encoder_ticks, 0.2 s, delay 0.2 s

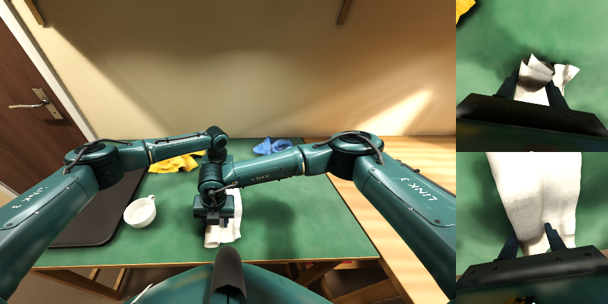R joints 82 8 -105 100 -100 76 94, 352 39 817, -1 0 -100, 0 -100 0, 51. L joints 76 12 -91 69 79 -81 -123, 525 38 817, 0 0 -100, -1 -100 0, 56. Torso joints 373. Base. Head 0 40. Camera 114 0 1311, 77 0 -64, 0 -100 0
2981,2139,858,3186,906,2912,3119,51,2917,2188,1008,2828,2946,1124,647,56,373,0,0,2048,2048,2503

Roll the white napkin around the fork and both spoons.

2981,2139,857,3185,906,2912,3119,45,2917,2189,1008,2829,2946,1124,647,53,373,0,0,2048,2048,2503
